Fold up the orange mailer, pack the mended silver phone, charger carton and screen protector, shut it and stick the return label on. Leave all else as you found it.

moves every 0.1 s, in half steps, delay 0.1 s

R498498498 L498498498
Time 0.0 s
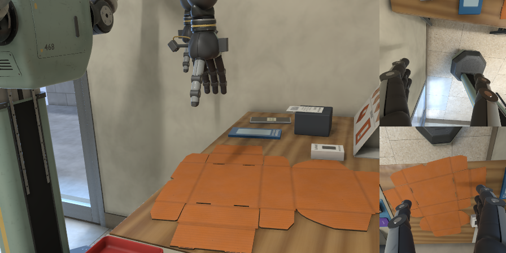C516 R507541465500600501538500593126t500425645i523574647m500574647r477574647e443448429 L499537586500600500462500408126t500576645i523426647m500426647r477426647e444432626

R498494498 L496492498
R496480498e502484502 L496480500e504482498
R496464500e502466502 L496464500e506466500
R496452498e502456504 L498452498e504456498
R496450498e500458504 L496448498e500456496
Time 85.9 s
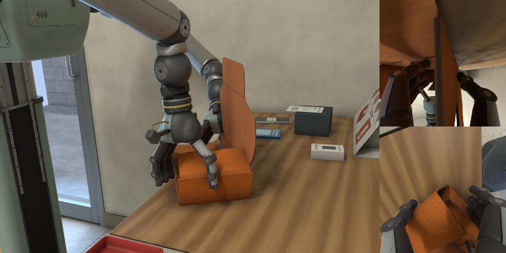C516 R493578425509599493416512553104t500438645i523560646m500560647r477559647e446469382 L513582476491554416597486481055t500537645i523468646m500464646r477464646e485506594

R496488530491496486500e513492517
R494486528491496484500e511492515 Le502506494
R496488526491496484500t500502500
R498492528495496490500
R498498536t500504501
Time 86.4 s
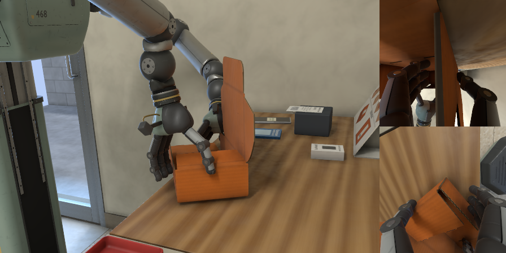C516 R492576431520597486418525551107t500435644i523560646m500560647r477560646e449468385 L513582476491554416597486481054t500536645i523467646m500464646r477464646e485506594

R501500544506498506500
R503506550511500513500
R503512550515498521500t500510502
R503516550517494525500t500515503
R503512544515490517500t500520505
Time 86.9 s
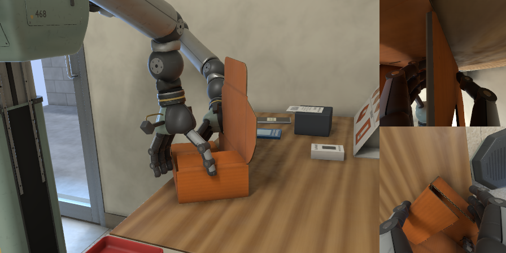C516 R491577435507599492420511559119t500423640i523560646m500560647r477560646e450470388 L513582478491556417597487481053t500535645i523465646m500464646r477464646e485505595

Rt500526506
Rt500520507i500498501r500497501
Rt500521507i500496501m500498500r500496501
Rt500525507i500494501m500496500r500493501
R505510522504482506500t500529508i500493501m500494501r500492501
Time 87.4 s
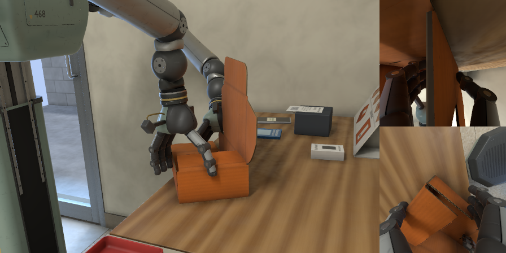C516 R491577436507600494421510560120t500421639i523557647m500558647r477559647e450471388 L513582478491556417597487481053t500535645i523465646m500464646r477464646e485505595

R507508510502482502500t500530508
R508506500500482500500t500528507
R506504492498484500500t500524505i500499500m500499500r500492501
R503504486498486500500t500519504i500501499m500501499
R501504484500490500500t500513503i500502500m500502500r500492502
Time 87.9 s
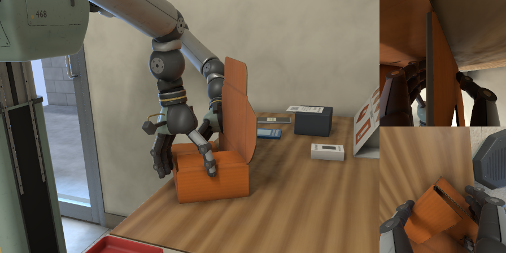C516 R493576433512599491418515555101t500435644i523552648m500554648r477563646e449470385 L513582478491555417597487481053t500535645i523465646m500464646r477464646e485505595

R501502480500492500500t500507502i500504500m500504500r500493502
R501500478498494498500t500503501i500504500m500504500r500494501
R499494486491496488500t500502500i500501499m500501499r500494500e498486500
R496488496489494483500r500495500
R498490500493496486500t500500499i500500499m500500499
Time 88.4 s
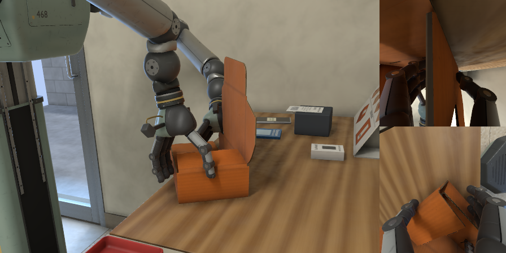C516 R493575429520597487417524550099t500441646i523555647m500557647r477559646e447467384 L513582478491555417597487480053t500535645i523465646m500464646r477464646e485505595

Rm500501500
Rt500499500i500501500r500497501
Ri500501500
R500500498500500500500r500497500
R498498500496498494500r500497500
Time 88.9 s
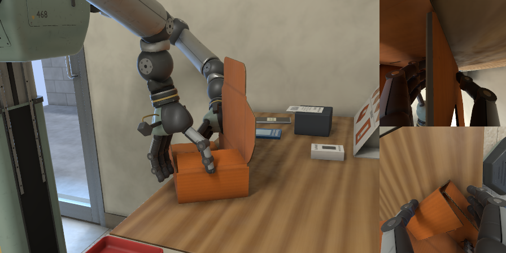C516 R493575429523596486417526549101t500439645i523556647m500558647r477560646e447467383 L513582478491555417597487480053t500535645i523465646m500464646r477464646e485505595

R498496502493496490500
R498496500496496492500
R500498498m500501500
hold
hold
